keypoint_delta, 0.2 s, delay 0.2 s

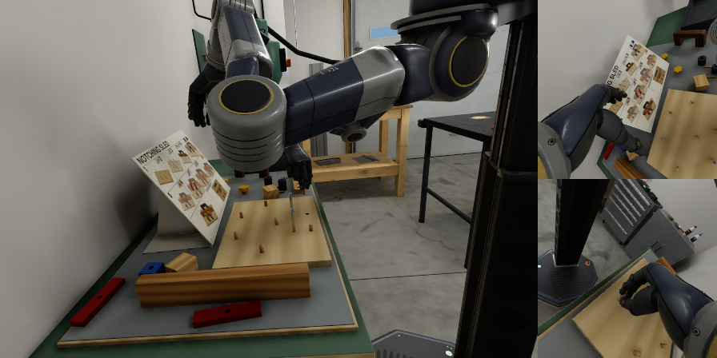R 73 313 801, 2 100 -5, 34 -6 -94, 2, tips 15 38 124, 23 55 125, 6 56 125, -10 41 60, -22 41 54. L -127 82 682, 0 100 0, 72 0 -69, 96, tips 15 12 123, 21 -106 124, 4 -106 125, -13 -107 122, -28 -104 102. Base. Camera 417, -4 33 94, 99 11 0

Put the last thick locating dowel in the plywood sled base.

R499525448501500495502500506t500505499i500499500m500498499r500500500l500500500 L500500499
